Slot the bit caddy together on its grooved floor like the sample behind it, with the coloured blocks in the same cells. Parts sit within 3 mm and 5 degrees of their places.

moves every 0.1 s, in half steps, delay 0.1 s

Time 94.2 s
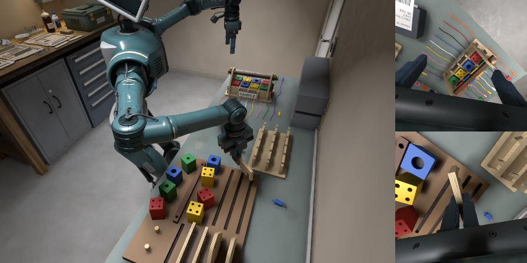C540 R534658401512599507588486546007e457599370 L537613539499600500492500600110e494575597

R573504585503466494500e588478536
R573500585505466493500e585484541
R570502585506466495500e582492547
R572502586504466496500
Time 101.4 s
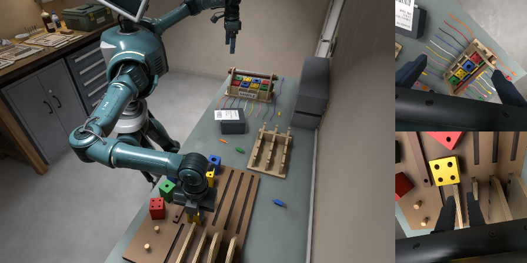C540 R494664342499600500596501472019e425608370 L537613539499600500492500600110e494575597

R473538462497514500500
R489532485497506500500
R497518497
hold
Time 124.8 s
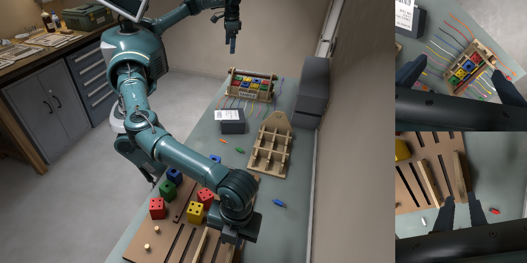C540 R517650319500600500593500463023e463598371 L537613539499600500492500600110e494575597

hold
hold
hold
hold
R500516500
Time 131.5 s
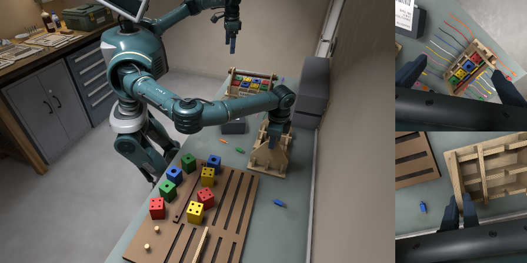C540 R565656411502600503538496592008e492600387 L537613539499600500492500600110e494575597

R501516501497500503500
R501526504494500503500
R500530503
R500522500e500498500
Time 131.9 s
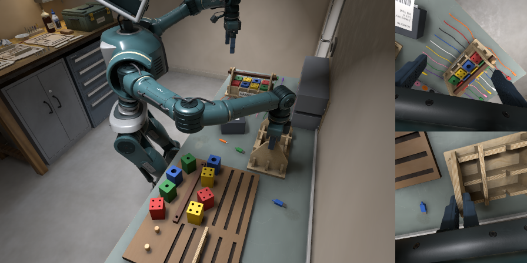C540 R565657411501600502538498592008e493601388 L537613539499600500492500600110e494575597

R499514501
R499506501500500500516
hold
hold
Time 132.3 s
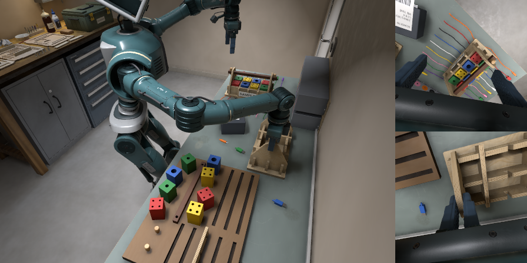C540 R565660411500600500538500592013e493600389 L537613539499600500492500600110e494575597

hold
R500496500
R501484499
R500470500
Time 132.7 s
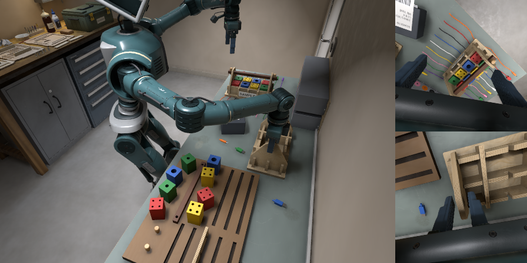C540 R565660412500600500538499592024e493600389 L537613539499600500492500600110e494575597

R499460499
R495458494500502500500
R485464481500512500500
R470478465499522501496
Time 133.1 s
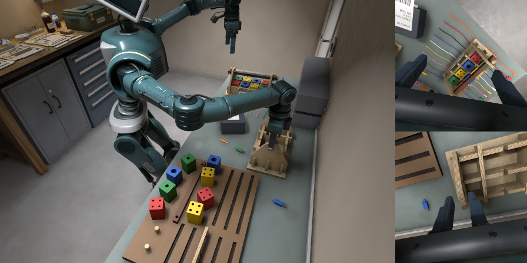C540 R565652411501600500539499592024e492598388 L537613539499600500492500600110e494575597

R455494446500530500500
R447508434500534500500
R445514431500536500500
R445516431500538500500
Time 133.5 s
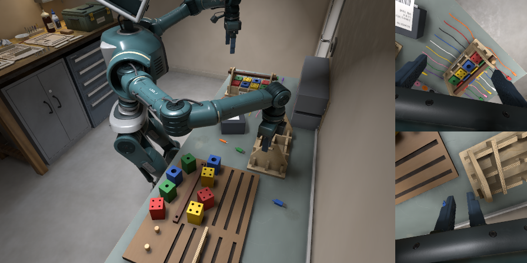C540 R556650400501600500557500582020e483597380 L537613539499600500492500600110e494575597

R443516433500538500500
R443516433501538501500
R445516431501538501500
R445516431499538501500
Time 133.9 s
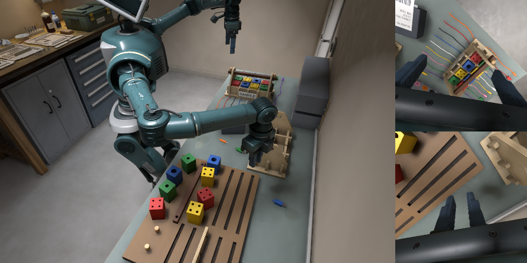C540 R544653386501600500578499563020e469599373 L537613539499600500492500600110e494575597

R445516431499538501500
R443518433500538500500
R443516433500538500500
R443516433500538500500
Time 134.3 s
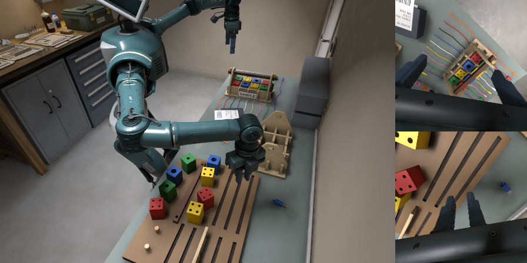C540 R531657371501600500593500538020e455600369 L537613539499600500492500600110e494575597

R445516431500538500500
R445516431500538500500
R445516431500538500500
R445516431499536501500
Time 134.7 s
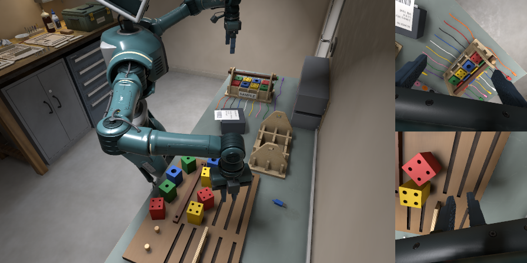C540 R519661356501600500600499509020e444599368 L537613539499600500492500600110e494575597

R445516431499536501500e465504500
R445516431500538500500e467506500 Le500504500
R446522436500538500500
R451528442500534500500
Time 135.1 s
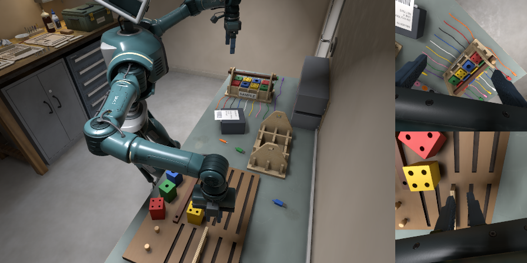C540 R506664341500600499598500481020e436600368 L537613539499600500492500600110e494576597

R463532458500524500500
R480530475500512500500
R493518490499504501500
hold
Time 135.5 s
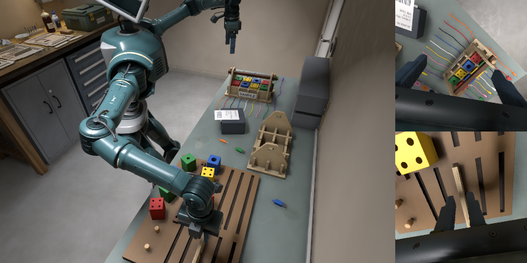C540 R498670332500600500593500463020e434599368 L537613539499600500492500600110e494575597

R501500501500500500500
hold
R500502500
R500514500
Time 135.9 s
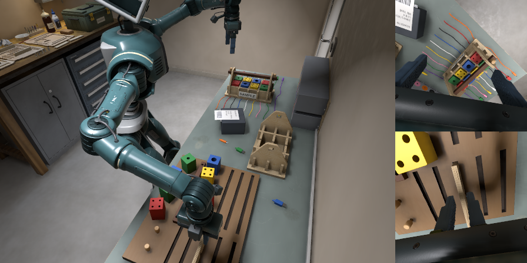C540 R498671332500600499593500463020e434599368 L537613539499600500492500600110e494575597

R501530501
R501540501
R500540500
R500530500
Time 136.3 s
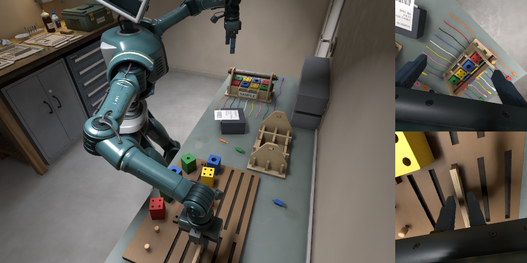C540 R498678332500600499593500463020e436600368 L537613539499600500492500600110e494575597

R500520500
hold
R500502500
hold
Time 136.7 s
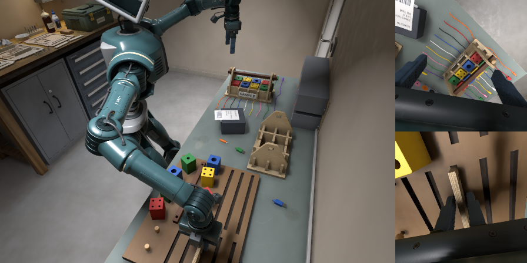C540 R498681332500600499593500463020e437600368 L537613539499600500492500600110e494575597

R500500500500500500480
hold
hold
hold
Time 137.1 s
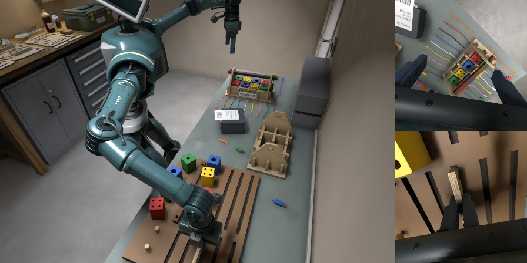C540 R498681332500600499593500463008e437600368 L537613539499600500492500600110e494575597

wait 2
R500492500
R500478500
R507462507500504500500
R519450523500510500500
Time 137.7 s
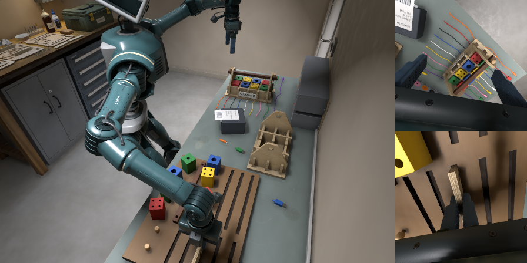C540 R498680332500600499593500463007e436600368 L537613539499600500492500600110e494575597

R537446542501518501500
R553450563501528501500
R564456575501534501500
R568458579501536501500
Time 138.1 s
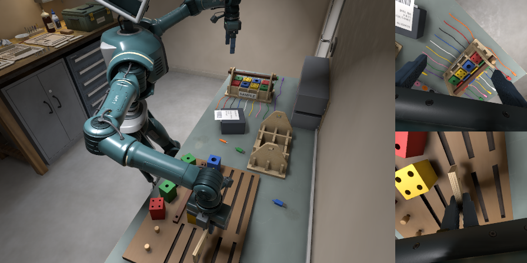C540 R506669340499600500587500451007e437599368 L537613539499600500492500600110e494575597

R568460579501536501500
R568460582503536503500
R568460582503536503500
R569462581501536501500
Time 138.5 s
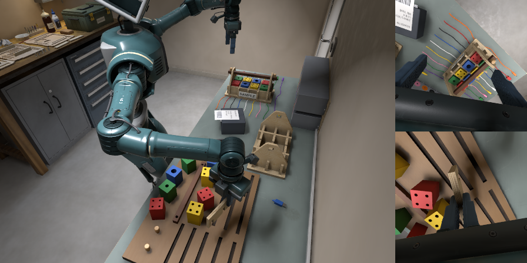C540 R521660358498600501571502429007e447600368 L537613539499600500492500600110e494575597

R569462581501536501500e566492512
R568460579503536500500e569486518 Le499494501
R568460579503536500500
R569460581501536501500
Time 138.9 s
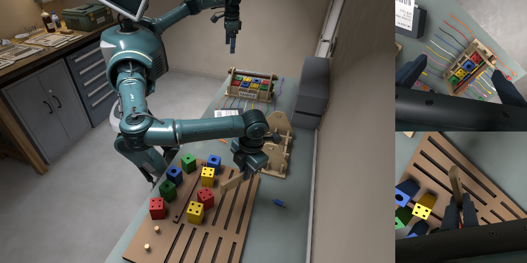C540 R536651375498600503550504413007e462598371 L537613539499600500492500600110e494575597

R570462582501536501500
R570464582501536499500
R569470581501538499500
R569476583503538500500
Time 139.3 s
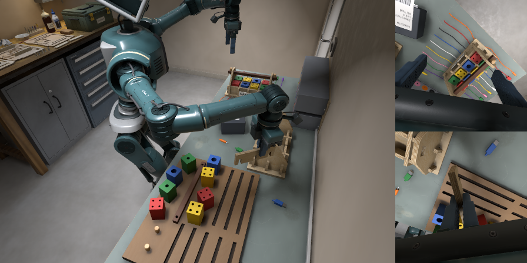C540 R551643392498600505525505403007e478596378 L537613539499600500492500600110e494575597

R572484586503538500500
R573496585501538499500e568484562
R570516582501536499500e563492565
R565538573501534499500e556512563
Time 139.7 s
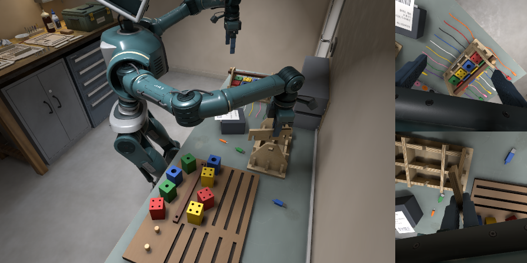C540 R567639411500600507496506400007e494593390 L537613539499600500492500600110e494575597

R553564560501528499500e543528553
R537584542501518499500e531534539
R520582522501510499500
R508564509
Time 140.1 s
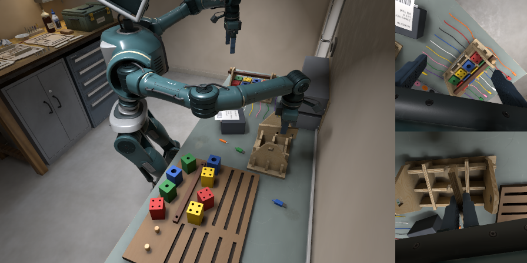C540 R578652424502600507476507403007e504598402 L537613539499600500492500600110e494575597

R503536503
R500514500500500500500
R500502500
hold
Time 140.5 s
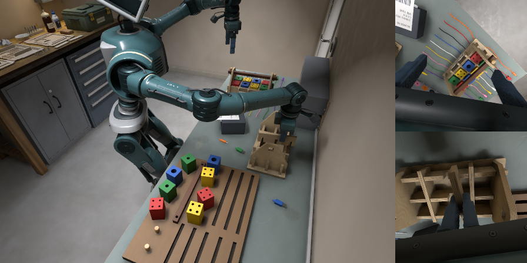C540 R580661425502600508474508404007e505602403 L537613539499600500492500600110e494575597

hold
B501502499
B503507495
B506514491
B510521486
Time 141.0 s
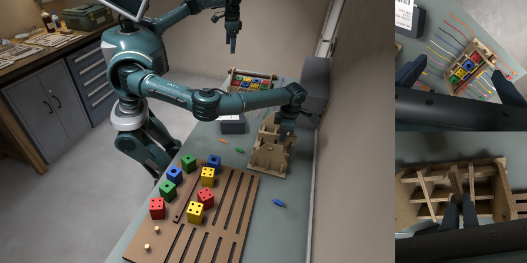C540 R579661425502600508473508404007e505602404 L538613539499600500493500600110e495575598

B512527482
B514531480
B515533479
B515532479
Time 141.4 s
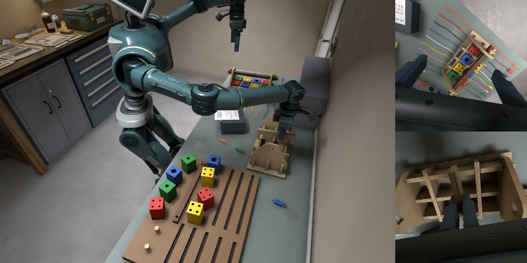C540 R580661430503600508468508406007e504602411 L545613545499600500498500600110e504575605

B513529480
B511525483
B509520487
B506513491
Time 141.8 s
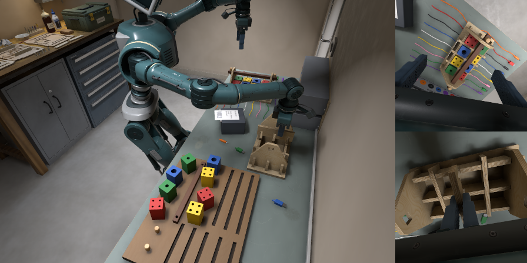C540 R580661433503600507462508408007e504602420 L552613551499600500504500600110e515575614

hold
hold
hold
hold
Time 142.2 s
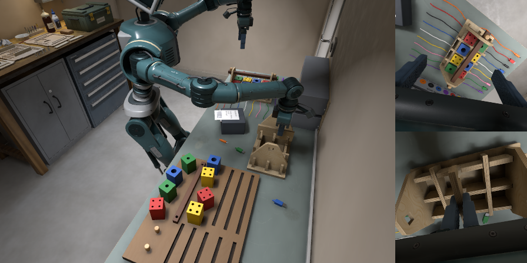C540 R580661434503600507461508408007e504602422 L553613552499600500505500600110e518575616

hold
hold
hold
R501510501
R501520504
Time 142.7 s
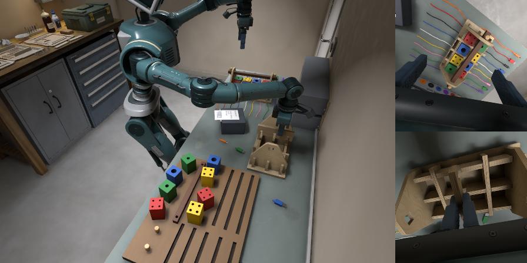C540 R580661434503600507461508408007e504602422 L553613552499600500505500600110e518575615

R500522503
R500518500
hold
hold
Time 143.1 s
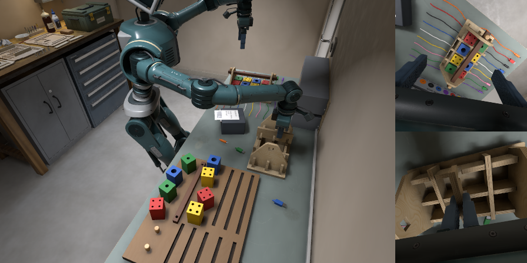C540 R580665434503600507461508408007e504604422 L553613552499600500505500600110e518575615

R500500500
hold
R500502500
R501508499
R501518499503500500500
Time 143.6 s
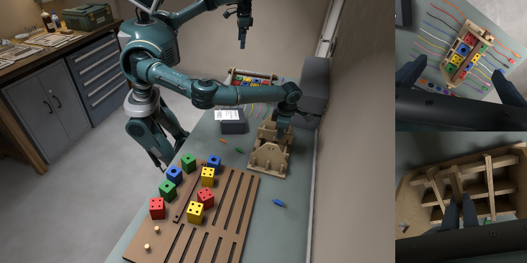C540 R580666434503600507461508408007e504604422 L553613552499600500505500600110e518575615

R500526500
R499530501
R499530501
R500536503
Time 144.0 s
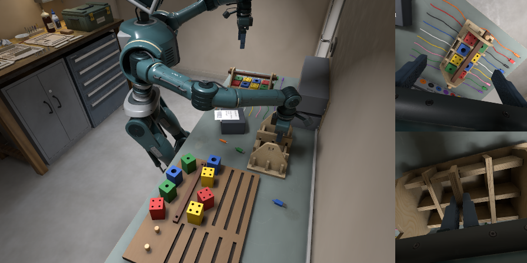C540 R580670434503600508462509408007e504606423 L553613552499600500505500600110e518575615

R500534503499500501500
R500542503496500501500
R500548503494500503500
R500548503493500504500
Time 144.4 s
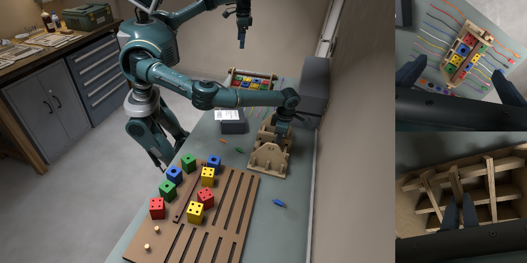C540 R580672434503600505461506408008e505607424 L552612552500600500505500600110e518575615

R499544501
hold
hold
hold
